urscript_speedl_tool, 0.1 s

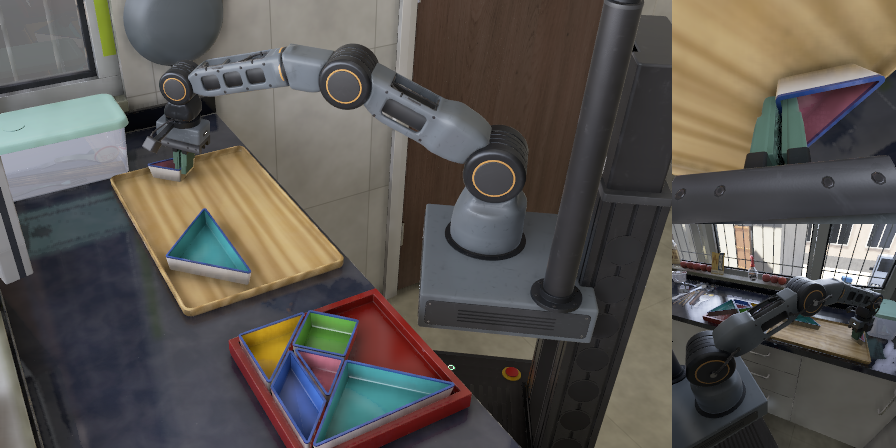R -311 791 1353, -9 100 2, -95 -9 29, 3. Base. Camera 827, 0 57 82, 100 -1 0

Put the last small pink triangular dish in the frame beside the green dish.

speedl(in_tool([0.000, 0.003, -0.034, 0.00, 0.00, 0.00]), a=5)
rq_move(255)
set_base([0.000, 0.000, 0.00])
